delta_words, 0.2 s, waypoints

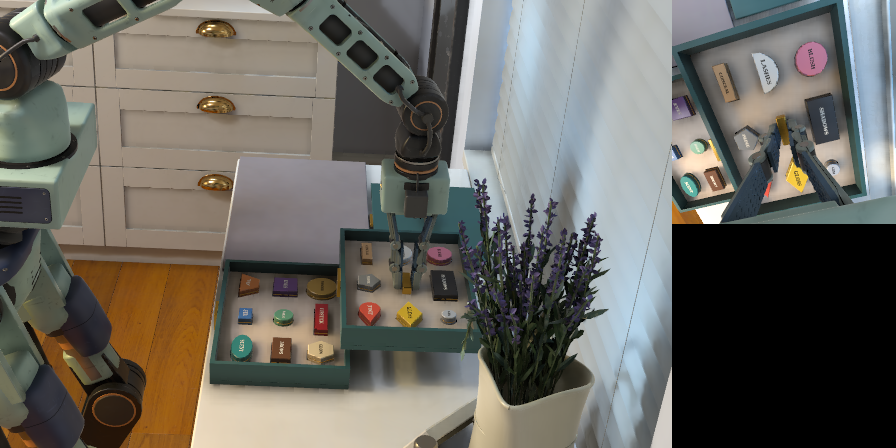R 156 910 1407, 2 100 1, 100 -2 1, 13. Base. Camera 1015, 3 51 86, 100 -5 0

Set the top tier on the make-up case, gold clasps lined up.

R left 50 tipnear 1 tipleft 1 close 6 B500500500
